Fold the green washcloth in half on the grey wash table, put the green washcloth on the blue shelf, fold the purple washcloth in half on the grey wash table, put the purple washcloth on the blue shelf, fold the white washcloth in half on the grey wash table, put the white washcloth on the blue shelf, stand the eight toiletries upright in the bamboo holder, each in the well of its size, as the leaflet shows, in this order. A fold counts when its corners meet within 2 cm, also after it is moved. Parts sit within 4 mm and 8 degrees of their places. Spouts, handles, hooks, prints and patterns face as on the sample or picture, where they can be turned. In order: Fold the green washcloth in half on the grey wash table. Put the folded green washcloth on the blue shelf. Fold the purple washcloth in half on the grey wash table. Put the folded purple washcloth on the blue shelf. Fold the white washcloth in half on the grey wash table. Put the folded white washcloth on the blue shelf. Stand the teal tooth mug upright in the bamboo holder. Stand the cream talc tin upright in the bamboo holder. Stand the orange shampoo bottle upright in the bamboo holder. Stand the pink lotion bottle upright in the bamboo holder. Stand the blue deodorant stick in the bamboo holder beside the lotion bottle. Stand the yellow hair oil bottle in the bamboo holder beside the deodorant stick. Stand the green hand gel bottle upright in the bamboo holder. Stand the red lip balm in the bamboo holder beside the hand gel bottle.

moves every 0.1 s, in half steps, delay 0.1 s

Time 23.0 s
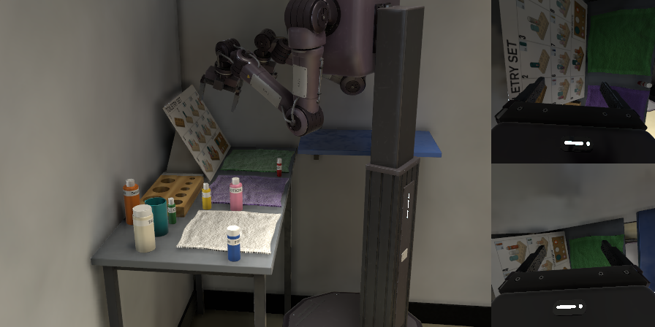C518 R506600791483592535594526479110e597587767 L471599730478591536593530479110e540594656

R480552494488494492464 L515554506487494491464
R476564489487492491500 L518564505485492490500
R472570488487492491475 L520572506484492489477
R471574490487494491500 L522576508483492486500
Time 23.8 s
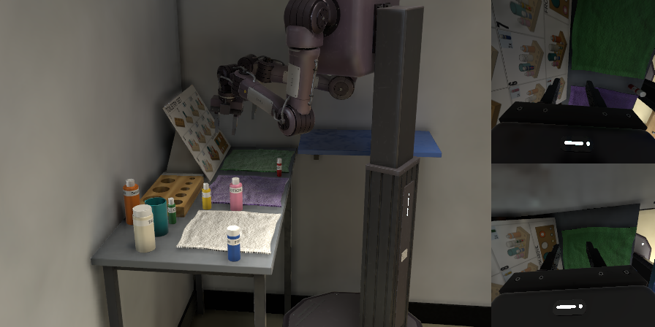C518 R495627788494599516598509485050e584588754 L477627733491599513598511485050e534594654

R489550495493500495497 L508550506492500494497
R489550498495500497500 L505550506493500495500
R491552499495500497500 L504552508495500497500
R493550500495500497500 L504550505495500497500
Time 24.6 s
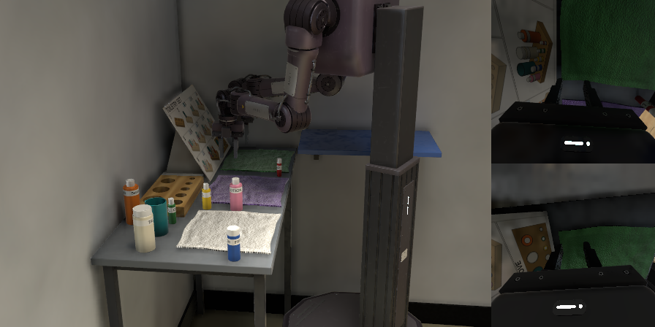C518 R490651787500600507599501485040e574584751 L480650736499600502599501485040e532593660

R498512499 L502514501498500499500
R501506498
hold
hold
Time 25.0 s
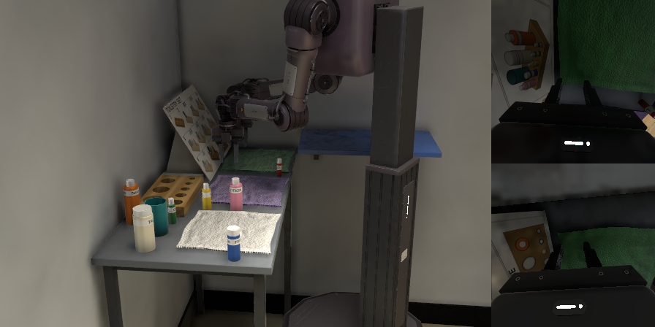C518 R489654787501600506599500485040e571583751 L480654737500600500599500485040e531592662

hold
R501498498
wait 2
L502500501
hold
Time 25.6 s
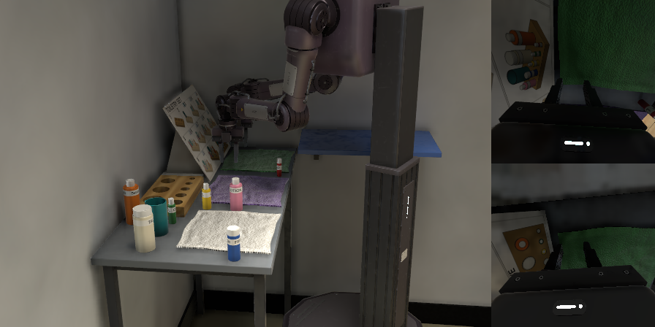C518 R489654787501600506599500485040e571583751 L480654737500600500599500485040e531592662

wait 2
R503500499 L501500498
R503504499 L501504498
R503508499 L501508498
R502510501499500502500 L503510499
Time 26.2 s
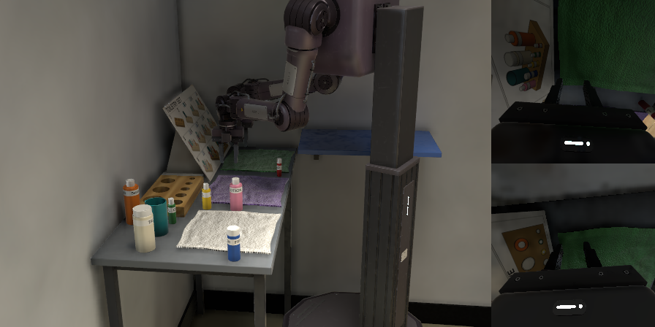C518 R489655787501600506599500485040e571583751 L480655737500600500599500485040e531592662

R502512501 L503512499
R503512499 L503514499
R503512499 L501514498
R503512499 L501512498
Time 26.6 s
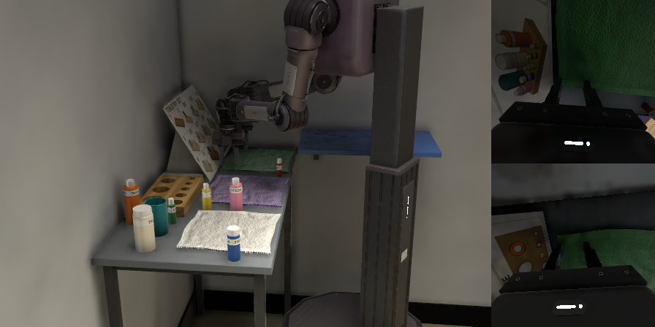C518 R489658788500600505599500485040e571582751 L480659737500600500599500485040e531592662

R502508501 L501508498
R503504499 L501504498
R503500499
hold
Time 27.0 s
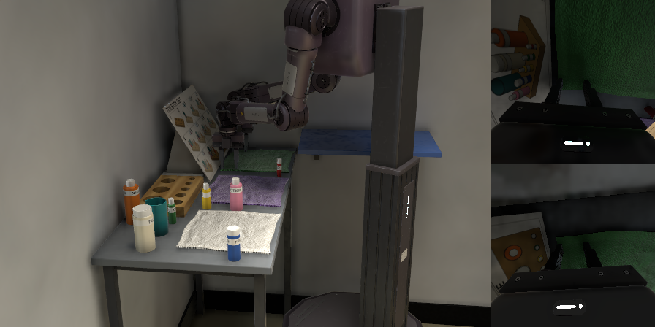C518 R489660788500600505599500485040e570582751 L480660737500600500599500485040e531592663

hold
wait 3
R506496499
hold
hold
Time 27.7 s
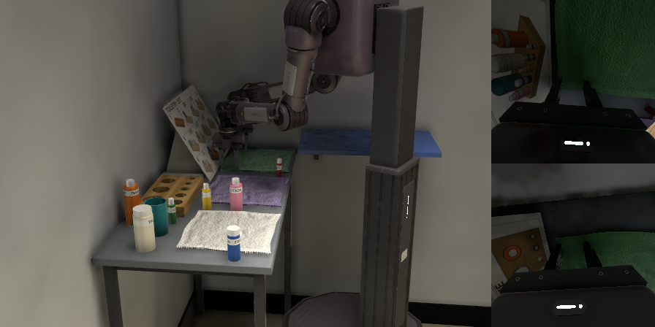C518 R489660788500600505599500485040e570582751 L480660737500600500599500485040e531592663

hold
R501500498 L501500498
L503502499
hold
hold
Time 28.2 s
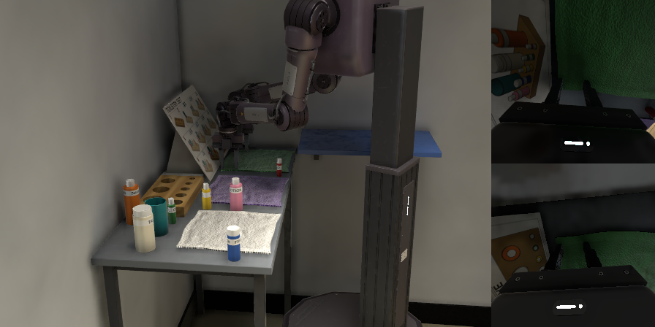C518 R489660788500600505599500485040e570582751 L480661737500600500599500485040e531592663

L501498498
hold
hold
R503500499 L501500498
R503502499 L501502498
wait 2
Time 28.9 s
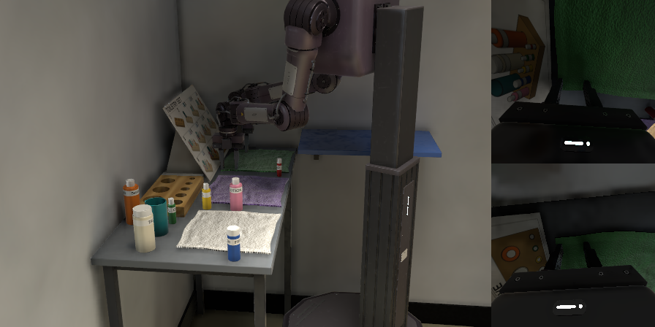C518 R489661788500600505599501485040e570582751 L480661737500600500599500485040e531592663

R501500498 L501502498
R501502498 L501504498
hold
hold
R503502499498500499495 L501502498499500502494
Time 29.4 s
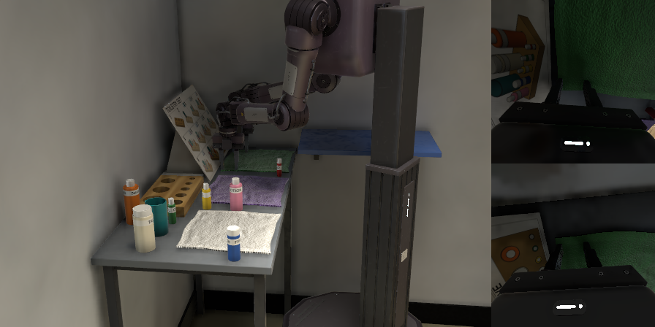C518 R489661788500600505599501485040e570582751 L480661737500600500599500485040e531592663

hold
R501500498500500500495
hold
hold
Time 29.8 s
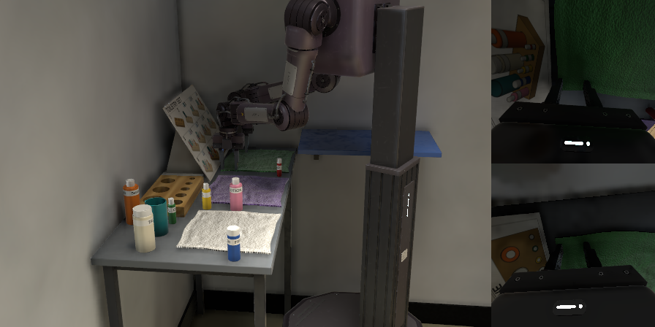C518 R489661788501600505599500485040e570582751 L480661737500600500599500485035e530592663

hold
hold
hold
hold
hold
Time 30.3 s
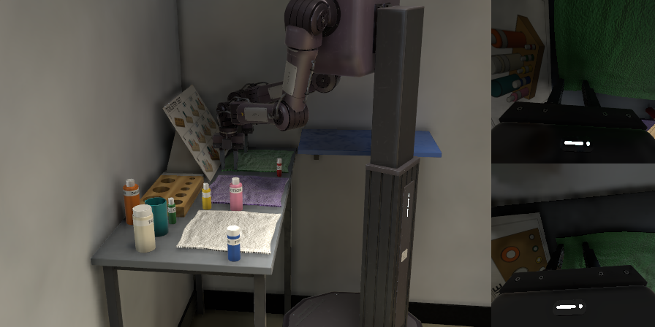C518 R489661788501600505599500485035e570582751 L480661737500600500599500485035e530592663

R503500499500500500495 L501502498500500500496
hold
hold
hold
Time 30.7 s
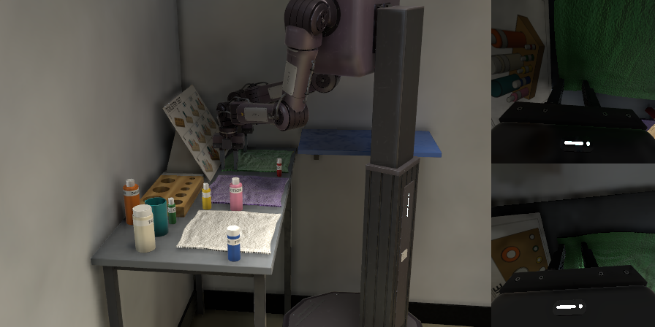C518 R489661788501600505599500485031e570582751 L480661737500600500599500485035e530592663

hold
hold
R503502499500500500496 L501502498500500500495
hold
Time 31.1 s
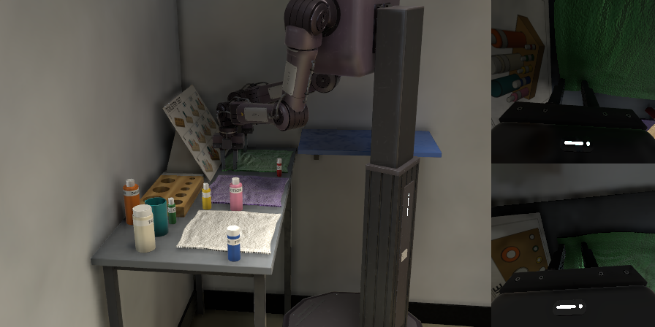C518 R489661788501600505599500485031e570582751 L480661737500600500599500485027e530592663

R503500499
hold
hold
hold
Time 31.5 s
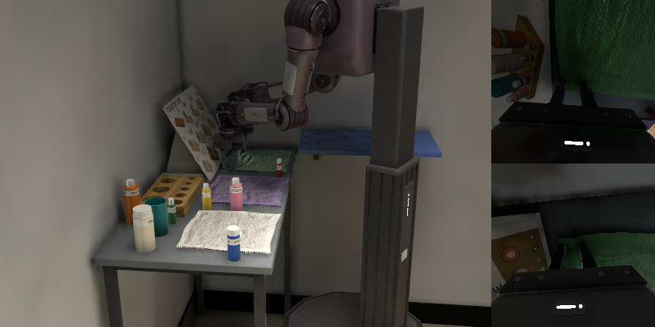C518 R489661788501600505599500485028e570582751 L480661737500600500599500485027e530592663

R503500499500500500495 L501502498502500501495
hold
hold
hold
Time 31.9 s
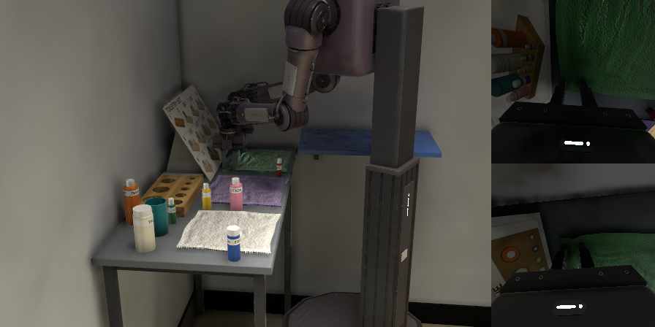C518 R489661788500600505599500485023e570582751 L480661737500600501599500485024e531592662

R503502499500500500496 L501502498500500500496
hold
hold
hold
R501500498500500500495 L501502498500500500495
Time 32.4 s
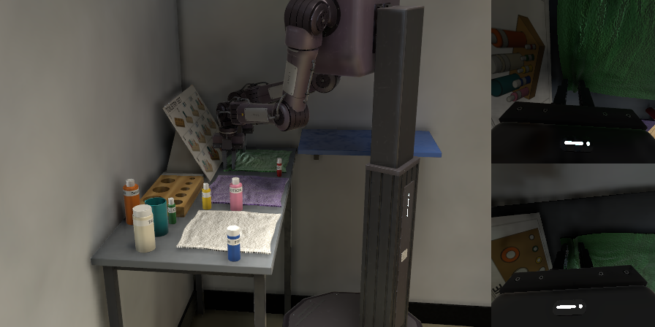C518 R489661788500600505599500485020e570582751 L480661737500600501599500485020e531592662

hold
hold
hold
R503500499500500500496 L501502498499500502495
hold
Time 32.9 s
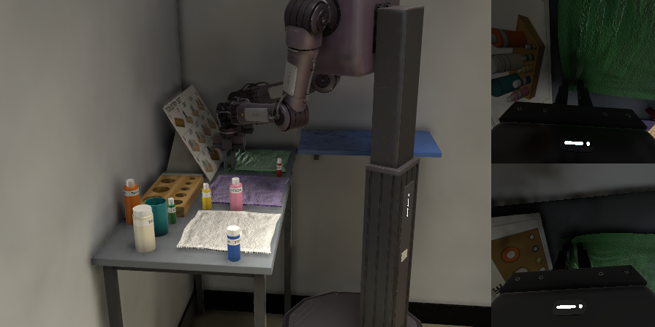C518 R489661788500600504599500485012e570582751 L480661737500600501599500485012e531592663

hold
hold
R503500499501500498494 L501502498500500500494
R501500498501500498494 L501502498500500500494
hold
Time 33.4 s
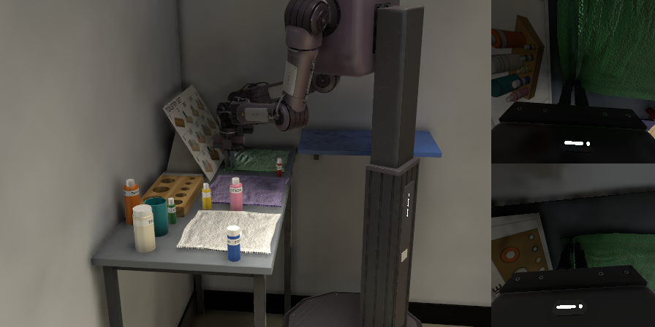C518 R490661788501600505599500485005e569581752 L480661737500600500599501485005e531592662

R501500498
hold
R501500498502500501490 L499502497500498500490
hold
L498502499500500500500
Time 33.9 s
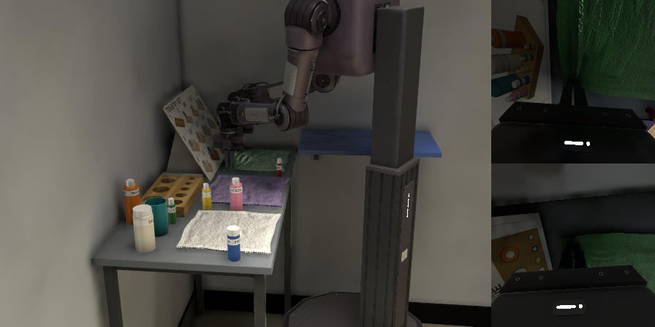C518 R490661788501600505599500485004e570582751 L480661737500600500599500485004e531592662

hold
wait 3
R501496498 L501498498
R503488499 L501490498
R504478498 L502480497
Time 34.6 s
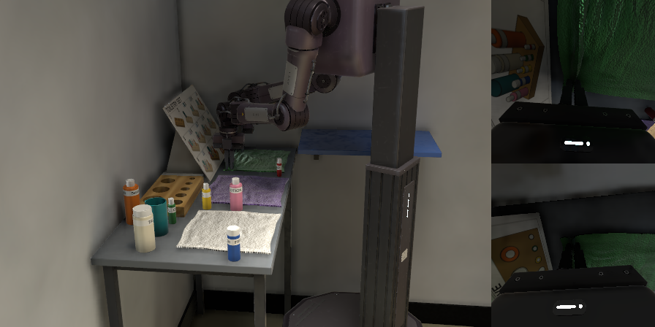C518 R490661788501600505599500485004e570582751 L480661737500600500599500485004e531592663

R506470499 L507472497
R507466497 L508468498
R507468497 L507468497
R506476499 L504476498
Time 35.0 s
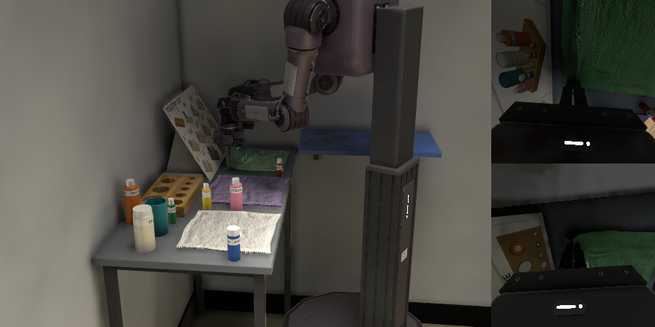C518 R490655788501600505599500485004e573584751 L481656737500600500599500485004e531593661

R504484501 L503484499
R503490499
L501496498
hold
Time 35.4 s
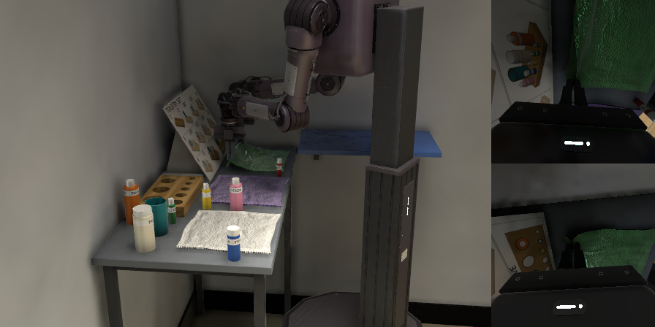C518 R491651788501600505599500485004e574584751 L481652737500600500599500485004e531593661

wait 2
R506494499 L506494499
R509488497 L509488497
R515480496 L516480494
R521474495 L522474493
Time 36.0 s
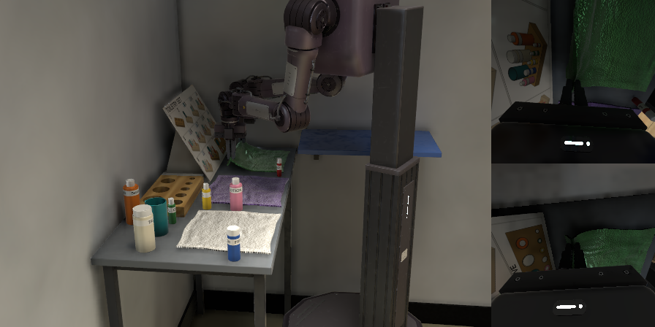C518 R492650788501600505599500485004e575585751 L482651737500600500599500485004e532593660

R521472495 L525474493
R523474494 L526474494
R523478494 L526478494
R525482493 L525482495
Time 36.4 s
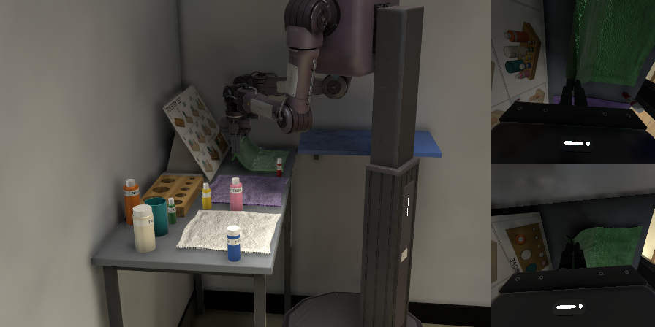C518 R496644787500600505599500485004e581588750 L488645735500600500599500485004e534594656

R525484493 L525484495
R526486494 L526486494
R528488495 L527490492
R528490495 L526490494
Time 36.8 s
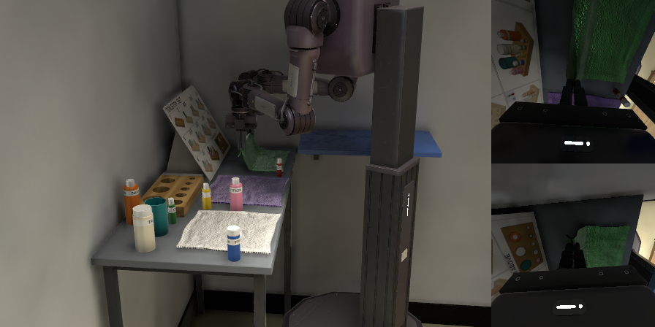C518 R501641785501600505599500485004e585589749 L492642734500600500599500485004e535594654

R528492495 L526492494
R528494495 L529496493
R529500493 L529500493
R529506493 L527504492
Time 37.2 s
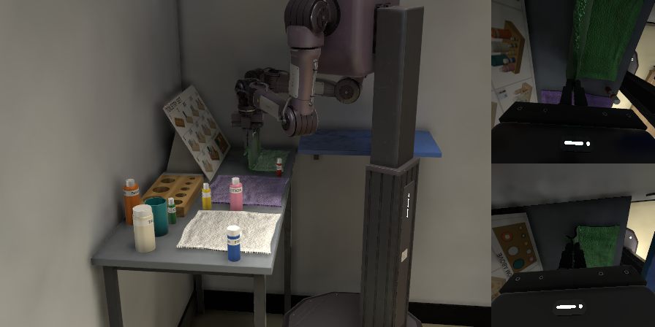C518 R507640785500600505599500485004e591591748 L498640733500600500599500485004e536594651

R529512493 L526510494
R526514494 L528516495
R526518494 L527518492
R526518494 L526518494
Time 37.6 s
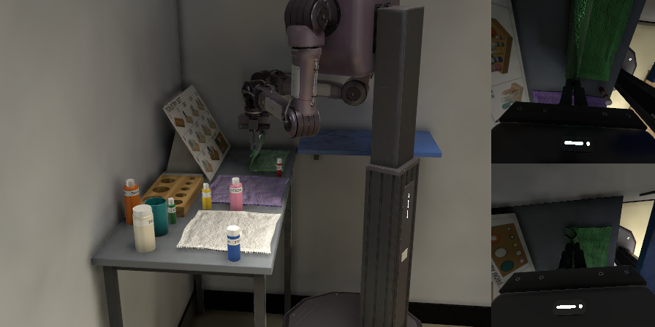C518 R513642783501600505599500485004e596593747 L504643732500600500599500485004e538595648

R523518494 L523518494
R523518494 L522518493
R521518495 L521520495
R521520495 L521522495
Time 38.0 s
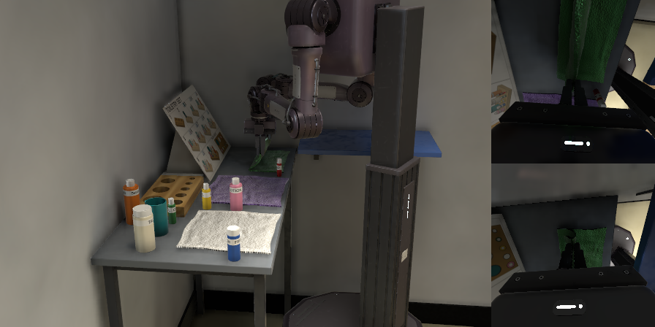C518 R518647782501600505599500485004e601594744 L509647731500600500599500485004e539595645

R521522495 L521522495
R521522495 L521522495
R518520495 L518520495
R515518496 L513516495
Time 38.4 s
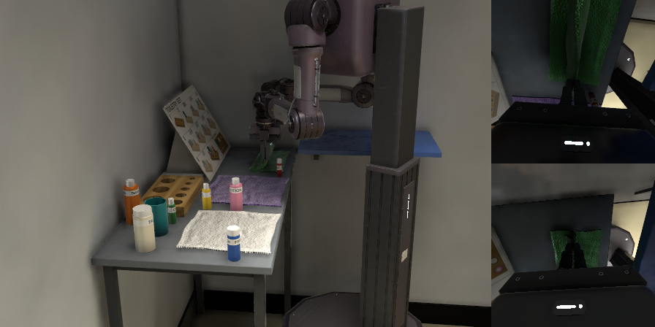C518 R522652781501600505599500485004e605594742 L513652730500600500599500485004e540595644

R509512497 L511512495
R508508496 L508508496
L504504498
hold
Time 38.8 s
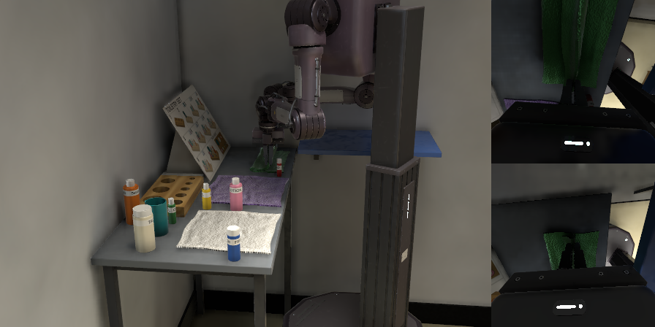C518 R525655781501600505599500485004e607594741 L516655730500600500599500485004e541594643

hold
hold
hold
hold
R499498497
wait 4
R501502498 L504502498
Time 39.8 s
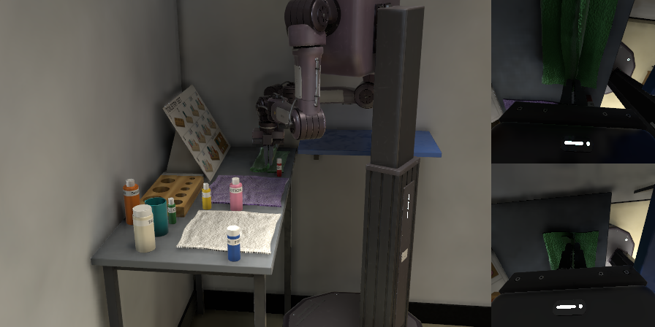C518 R524655781501600505599500485004e606594741 L516655730500600500599500485004e541594643

R503506499 L507504497
R504506498 L507504497
R504504498 L505504496
hold
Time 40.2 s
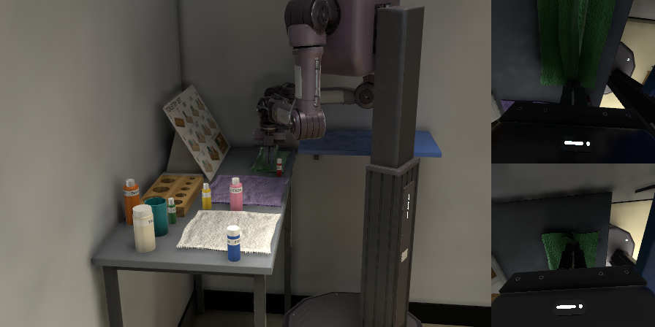C518 R525656781501600505599500485004e607594740 L517656729500600500599500485004e541594642

R501500498
hold
hold
R501498498500500500526 L501498498500500500526
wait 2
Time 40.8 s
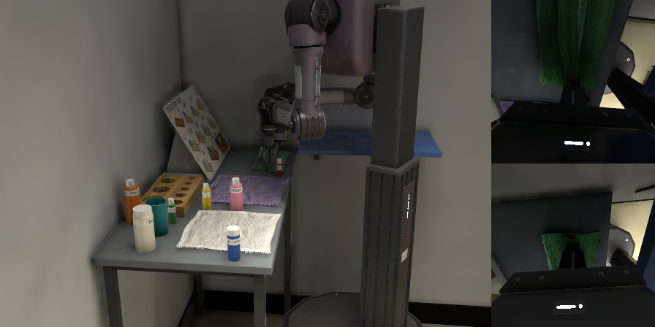C518 R525656781501600505599500485004e606594740 L517656729500600500599500485004e541594642

L501500498
hold
hold
hold
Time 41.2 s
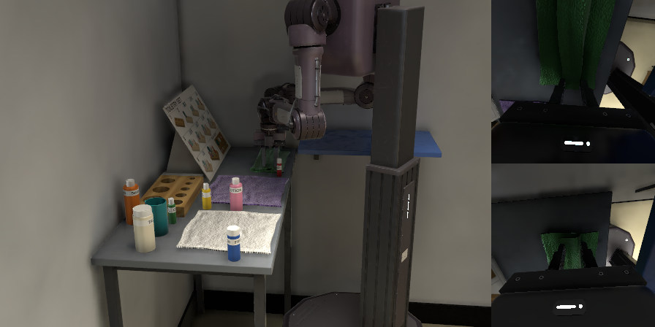C518 R525656781501600505599500485030e606594740 L517657729500600500599500485030e541594642

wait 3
R501504498 L501502498
R501508498 L500508500
R500510500 L500512500
R500512500 L500512500
R501508498 L501508498
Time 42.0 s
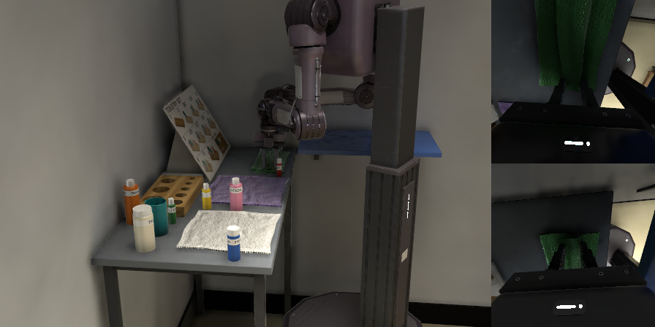C518 R525658781501600505599500485030e606594740 L517658730500600500599500485030e541594643

R502504497 L502504497
R505502496 L507502497
R509502497 L509502497
R514502497 L512500496
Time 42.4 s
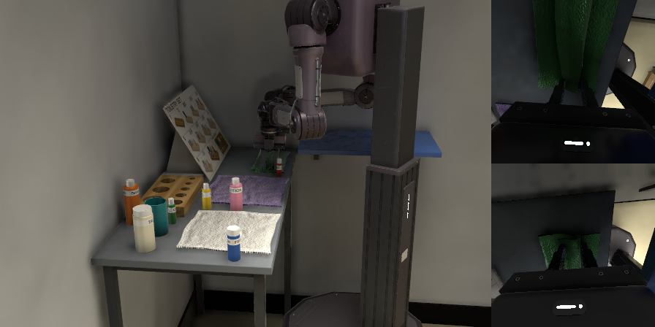C518 R525659781500600505599500485030e606594740 L517659729500600500599500485030e542594643

R517500497 L515500496
R519500496 L518502495
R519502496 L518500495
R517500497 L517500497
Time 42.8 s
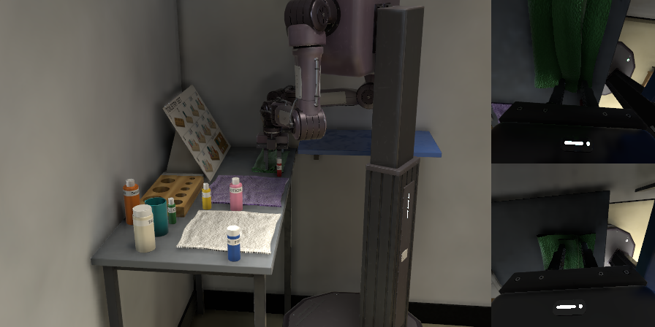C518 R528659780500600505599501485030e609595739 L520660729500600500599501486030e542594642

R514500497 L514502497
R513502499 L511500498
R508502498 L508500498
R507500497
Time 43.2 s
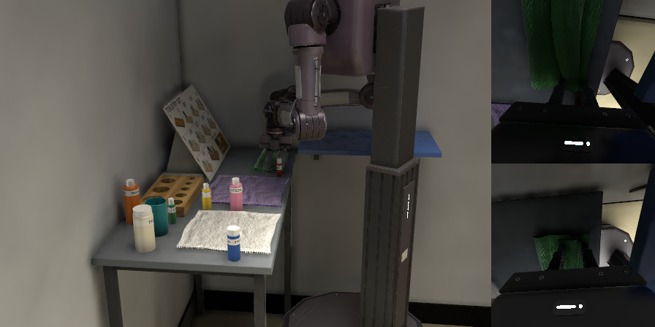C518 R530660780500600505599501485031e611595738 L522659729499600500599501485030e542594641

hold
hold
hold
R500492500 L501492498
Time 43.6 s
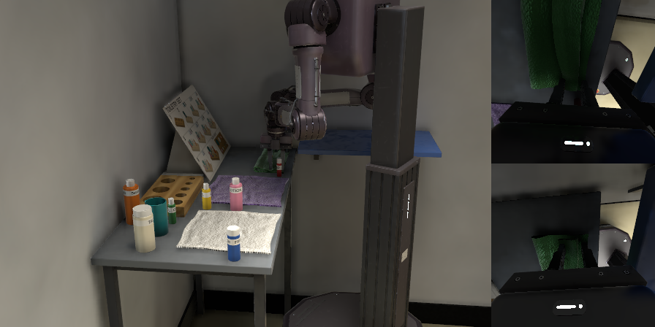C518 R531659780500600505599501485031e611595738 L523660729499600500599501485030e542594641

R497484501 L500484500
R494478501 L497478501
R490476500 L492476502
R483484503 L482484502
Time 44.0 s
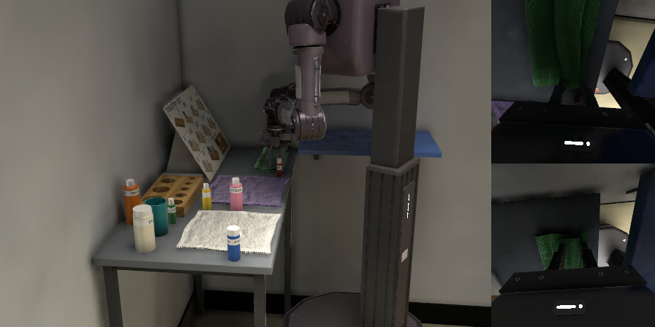C518 R530656780501600505599500485030e611595738 L522656729500600500599500485030e541594641

R477492506 L474492506500500500497
R468496507 L463496508
R462496510 L452498510
R460498512 L450500509
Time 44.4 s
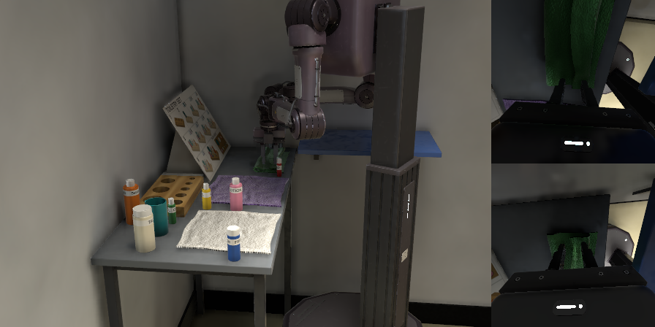C518 R523655782501600505599500485030e604594742 L514655731500600500599500485030e541595645

R462498510 L453498509
R471498507 L464498507500500500497
R481498504 L478498504
R492506502 L487504501
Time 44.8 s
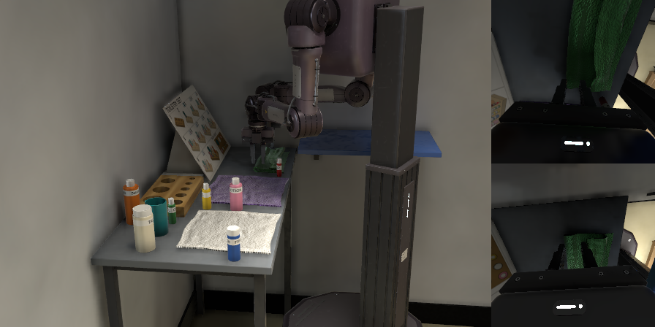C518 R516655784501600505599500485030e598593744 L506655733501600500599499485024e540595648

R497512501 L494512498
R501518498 L498520499
R499520497 L500522500
R498520499 L500518500
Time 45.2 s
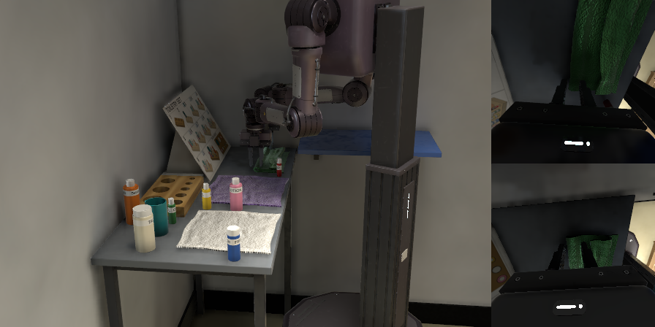C518 R515658784501600505599500485030e597593744 L504658733500600500599500485024e539595649

R498514499 L499514497
R501506498
L501502498
hold
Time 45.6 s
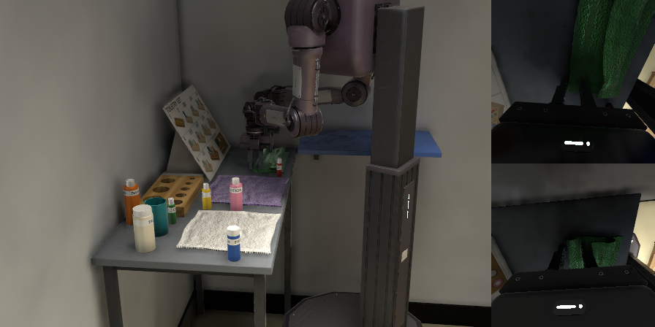C518 R515660784501600505599500485030e596593744 L504660733500600500599500485024e539594650

hold
R498502499500500500494 L498502499502500501496
R496502499500500500489 L498502499502500501493
R493500500 L497502498
R493500500499500502482 L496502499
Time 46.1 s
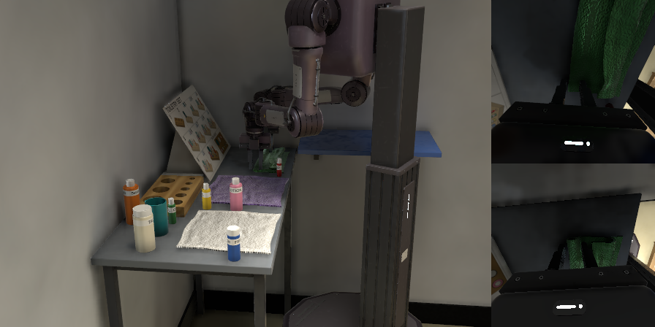C518 R515660784501600505599500485031e595593744 L504660733500600501599500485024e540594650

R493502500 L493502500499500502492
R493502500502500501491 L493502500499500502491
R490500500502500501493 L492502497500500500494
R490500500500500500495 L491500499500500500495
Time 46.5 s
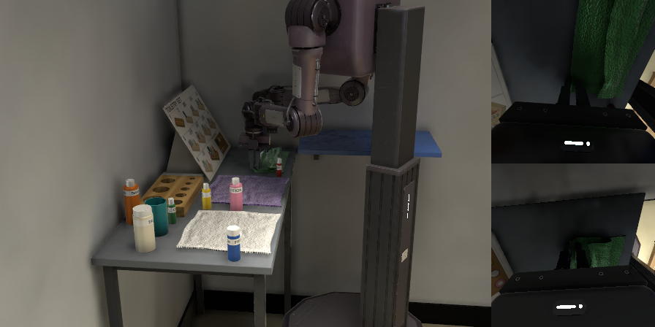C518 R513660784501600505599500485010e594593744 L503660733500600500599500485010e539594651

L491502499
hold
hold
hold
